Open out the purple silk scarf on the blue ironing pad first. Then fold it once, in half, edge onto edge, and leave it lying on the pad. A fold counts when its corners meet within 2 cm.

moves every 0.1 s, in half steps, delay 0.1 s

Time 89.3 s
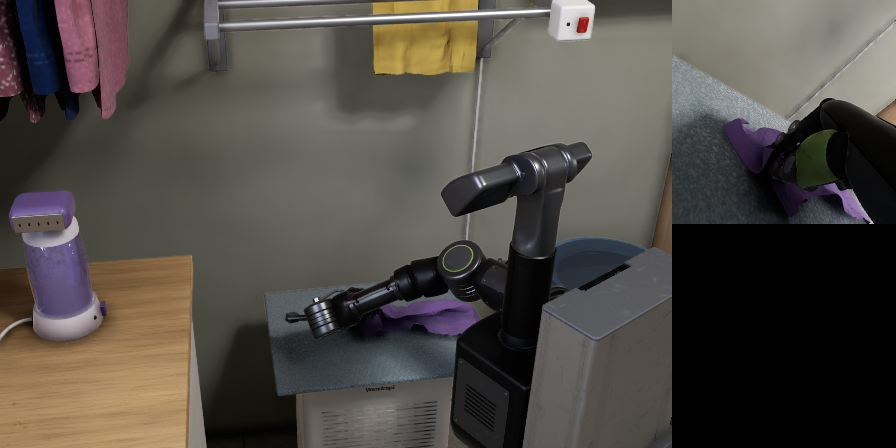C530 R514775626522589539543455579000t516541614i526561612m507553615r488546564l474544558e563712576

Ri500495499
Rt500506498i500496499
Rt500506498i500496499
Ri500496499
Ri500496499
Rt501504499
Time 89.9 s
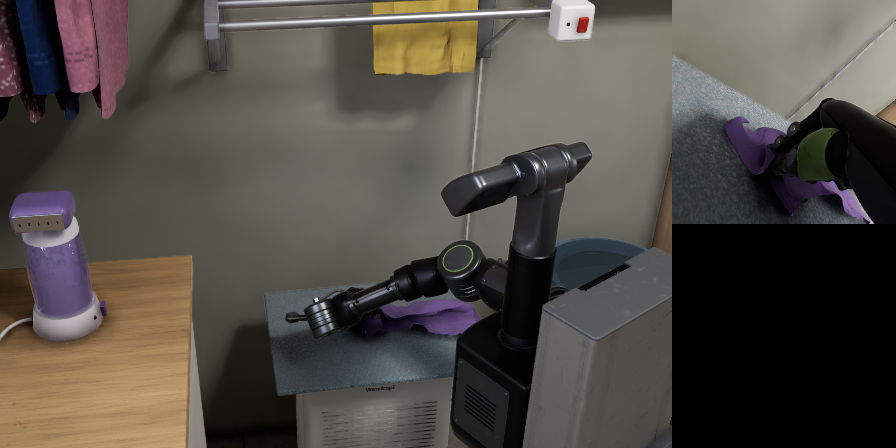C530 R514775626522589539543455579000t516543613i527555611m507553616r488546564l474544558e563712576

hold
Ri499497499
Rt501508497i498495498m499494497l500500499
Rt504523490i496489495m497487493r500500498l500500498
Rt507536479i494483492m496481488
Rt507539475i495482490m495481487r500500498l501500498
R499492498498498501500t507536477r500500498l501500498e511500506
R499478498494496505500i495485492m496482488r500500498
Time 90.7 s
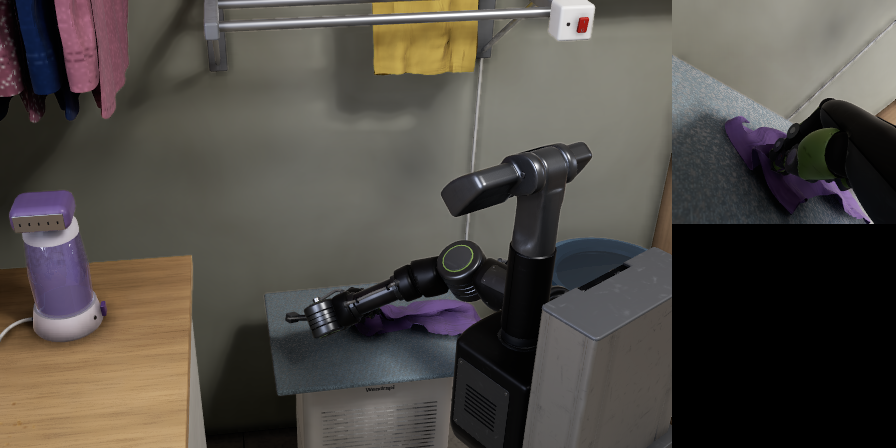C530 R514775626522589539543455579000t516547612i525551609m507550614r488546562l474544556e563712576

R500458500488494508500t507535478r500500498l500500498
R498440501483490510500r500500498l500500498
R497428503480486509500r500500498l500500498
R496422506480484509500r500500498l500500498
